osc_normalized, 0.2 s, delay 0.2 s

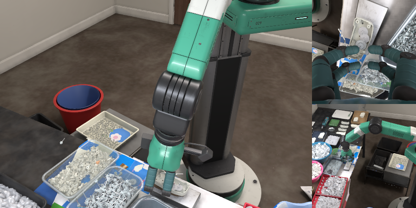R 483 -456 765, -10 -9 -99, 88 -47 -5, 15, tips 18 -15 130, 18 15 130, -18 15 130, -18 -15 130. Camera 916 -596 1311, -77 23 -59, 29 96 0

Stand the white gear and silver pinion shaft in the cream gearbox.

[-0.001, 0.001, 0.056, 0.000, 0.000, 0.000, 0.76, 0.000, 0.000, 0.000, 0.000, 0.000, 0.000, 0.000, 0.000, 0.000, 0.000, 0.000, 0.000]
